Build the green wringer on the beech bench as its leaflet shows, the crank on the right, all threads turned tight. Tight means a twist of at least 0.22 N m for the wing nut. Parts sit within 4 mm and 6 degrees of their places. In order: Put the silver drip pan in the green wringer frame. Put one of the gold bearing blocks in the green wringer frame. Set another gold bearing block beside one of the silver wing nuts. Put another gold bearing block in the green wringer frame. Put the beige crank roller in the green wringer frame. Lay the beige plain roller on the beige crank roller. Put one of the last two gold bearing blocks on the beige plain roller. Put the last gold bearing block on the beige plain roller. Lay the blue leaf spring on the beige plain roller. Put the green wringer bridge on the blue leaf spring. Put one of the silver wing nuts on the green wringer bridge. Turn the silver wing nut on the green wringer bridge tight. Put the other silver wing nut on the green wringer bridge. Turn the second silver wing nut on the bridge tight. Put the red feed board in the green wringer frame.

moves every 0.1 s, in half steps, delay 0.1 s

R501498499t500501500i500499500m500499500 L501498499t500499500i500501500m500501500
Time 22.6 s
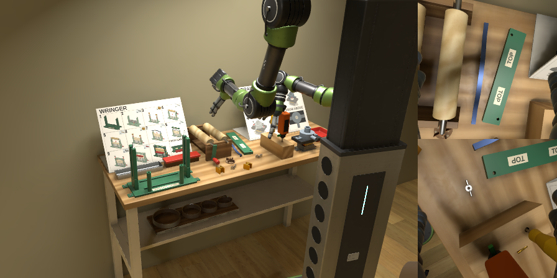C524 R566667678468593521484473595126t500425646i512574647m488574647e643613622 L516656709487588545585487551126t500575645i512426647m488426647e546613596

R503488494504500501500t500509500i500491500m500491500 Lt500491500i500509500m500509500
R504470490509500503500t500512500i500488500m500488500 Lt500488500i500512500m500512500
R507450484517500505500t500511500i500489500m500489500 Lt500489500i500511500m500511500
R509436478524500506500t500510499i500490499m500490499 Lt500489500i500511500m500511500
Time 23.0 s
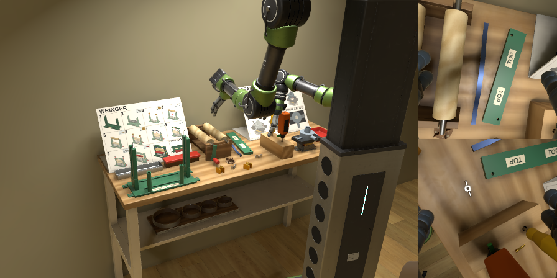C524 R566663677467591524485469594109t500436646i512562647m488562647e644613620 L516656709487588545585486551109t500564646i512437647m488437647e546613596

R509424476530500509500t500511500i500489500m500489500 Lt500489500i500511500m500511500
R509420473534500510500t500511500i500489500m500489500 Lt500489500i500511500m500511500
R509420473534500510500t500512500i500488500m500488500 Lt500489500i500511500m500511500
R509424476531500510500t500511500i500489500m500489500 Lt500489500i500511500m500511500
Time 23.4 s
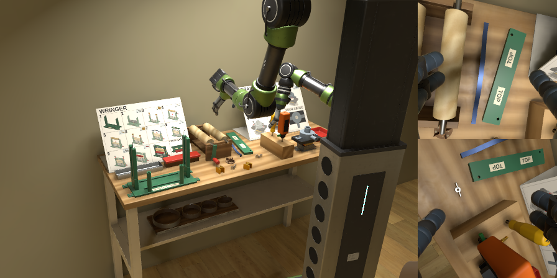C524 R567650673462583541487452587083t500449646i512549647m488549647e651616612 L516656709487588545585486551084t500551646i512450647m488450647e546613596

R508434480526500508500t500511500i500489500m500489500 Lt500497500i500503500m500503500
R507446484521500506500t500504500i500497500m500497500 Lt500486498i500511499m500511499
R518466490516496504500t500515498i500489499m500489499 Lt500498500i500501500m500501500
R537488499513492501500t500503500i500497500m500497500 Lt500486498i500511499m500511499
